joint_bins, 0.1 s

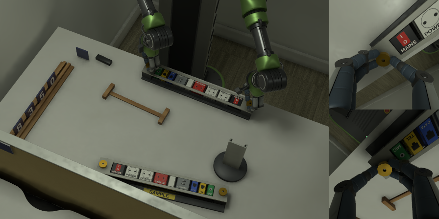R joints -42 -2 72 -4 -109 -6, 284 -49 63, 0 1 -100, 67 74 1, 18, tips 0 -19 144, 12 16 146, -12 16 146. L joints 31 1 69 5 -109 6, 332 361 65, 1 0 -100, -79 -61 -1, 18, tips 0 18 145, 12 -17 146, -12 -17 146. Torso joints 825. Base. Camera 1397 302 1543, -53 -13 -84, -30 95 4

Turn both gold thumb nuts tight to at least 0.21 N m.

136 126 130 151 135 163 6 128 128 128 128 128 128 128 128 128 120 125 131 106 135 95 7 128 131 129 128 126 129 128 126 129 128 128 128 128
